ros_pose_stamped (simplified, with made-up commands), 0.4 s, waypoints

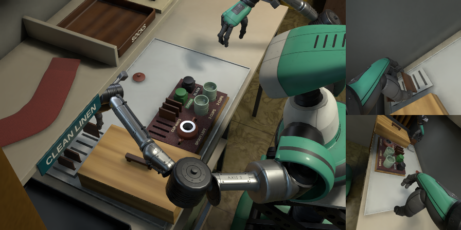R 412 -322 958, 0 0 -100, 58 82 0, 62, tips 15 8 124, 24 85 125, 6 85 125, -10 40 66, -22 39 59. L 734 200 918, 3 0 -100, -100 8 -3, 37, tips 15 -10 125, 15 -81 125, 6 -43 66, -10 -40 59, -21 -40 53. Base. Camera 202 840 1866, 24 -61 -76, -93 -36 0
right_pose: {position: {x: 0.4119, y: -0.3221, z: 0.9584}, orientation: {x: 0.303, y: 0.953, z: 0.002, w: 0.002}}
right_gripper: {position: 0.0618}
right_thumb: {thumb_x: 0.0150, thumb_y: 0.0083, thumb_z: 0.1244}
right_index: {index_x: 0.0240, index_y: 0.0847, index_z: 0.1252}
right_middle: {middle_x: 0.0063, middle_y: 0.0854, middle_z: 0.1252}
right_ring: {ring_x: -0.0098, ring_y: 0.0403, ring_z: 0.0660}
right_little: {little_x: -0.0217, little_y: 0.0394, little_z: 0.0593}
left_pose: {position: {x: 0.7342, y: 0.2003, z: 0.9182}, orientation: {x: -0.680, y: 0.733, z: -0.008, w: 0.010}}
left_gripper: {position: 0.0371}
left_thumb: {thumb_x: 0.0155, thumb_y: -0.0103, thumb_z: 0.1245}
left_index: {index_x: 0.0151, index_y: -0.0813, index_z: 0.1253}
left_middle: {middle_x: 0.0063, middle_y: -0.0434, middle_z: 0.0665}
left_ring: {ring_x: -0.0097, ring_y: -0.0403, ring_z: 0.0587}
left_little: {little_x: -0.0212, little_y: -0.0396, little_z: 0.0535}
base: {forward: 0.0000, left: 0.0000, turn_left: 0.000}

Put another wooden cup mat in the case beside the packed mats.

right_pose: {position: {x: 0.4120, y: -0.3221, z: 0.9582}, orientation: {x: 0.303, y: 0.953, z: 0.002, w: 0.002}}
right_gripper: {position: 0.0619}
right_thumb: {thumb_x: 0.0151, thumb_y: 0.0083, thumb_z: 0.1244}
right_index: {index_x: 0.0240, index_y: 0.0848, index_z: 0.1252}
right_middle: {middle_x: 0.0062, middle_y: 0.0847, middle_z: 0.1252}
right_ring: {ring_x: -0.0098, ring_y: 0.0404, ring_z: 0.0662}
right_little: {little_x: -0.0213, little_y: 0.0396, little_z: 0.0589}
left_pose: {position: {x: 0.6907, y: 0.1127, z: 0.9220}, orientation: {x: -0.680, y: 0.733, z: -0.020, w: 0.018}}
left_gripper: {position: 0.0221}
left_thumb: {thumb_x: 0.0165, thumb_y: -0.0333, thumb_z: 0.1214}
left_index: {index_x: 0.0171, index_y: -0.0590, index_z: 0.1214}
left_middle: {middle_x: 0.0063, middle_y: -0.0444, middle_z: 0.0630}
left_ring: {ring_x: -0.0106, ring_y: -0.0421, ring_z: 0.0564}
left_little: {little_x: -0.0210, little_y: -0.0404, little_z: 0.0519}
base: {forward: 0.0001, left: 0.0000, turn_left: 0.000}
